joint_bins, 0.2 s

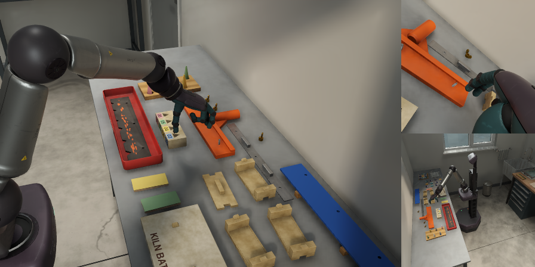R joints 5 27 42 96 -58 43 65, 568 212 962, 0 -3 -100, 100 1 0, 84, tips 15 -3 124, 24 96 125, 6 97 126, -10 40 66, -22 39 60. Torso joints 591. Base. Camera 281 -690 1578, 27 78 -56, 95 -32 1

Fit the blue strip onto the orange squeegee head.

150 135 133 120 134 121 104 226 128 128 128 128 128 128 128 128 128 128 128 128 128 128 128 128 128 128 128
